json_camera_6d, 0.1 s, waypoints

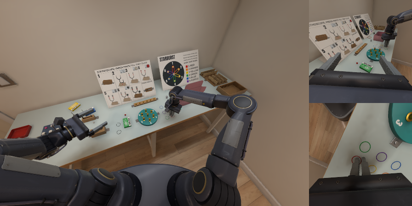R 130 87 805, 0 66 75, -85 -40 35, 6. L -302 75 560, 59 -42 69, 77 55 -32, 110. Base. Camera 673, 0 -66 -75
{"right": {"position": [0.130, 0.087, 0.805], "rotation": [-0.527, 0.636, -0.563, -0.850, -0.396, 0.348], "gripper": 0.006}, "left": {"position": [-0.302, 0.075, 0.560], "rotation": [0.242, -0.721, -0.649, 0.774, 0.547, -0.319], "gripper": 0.110}, "base": [0.000, 0.000, 0.000]}

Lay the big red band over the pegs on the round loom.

{"right": {"position": [0.131, 0.088, 0.806], "rotation": [-0.529, 0.635, -0.563, -0.848, -0.396, 0.351], "gripper": 0.003}, "left": {"position": [-0.302, 0.075, 0.560], "rotation": [0.243, -0.721, -0.649, 0.774, 0.548, -0.318], "gripper": 0.110}, "base": [0.001, 0.000, 0.000]}
